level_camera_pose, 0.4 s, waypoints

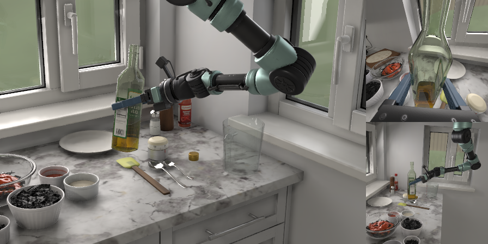R -154 497 1569, -84 37 39, 48 19 86, 61. Camera 710, 0 33 94, 100 -1 0
R461624642416537539548519586061

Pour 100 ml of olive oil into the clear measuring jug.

R480624641425537555566532568051
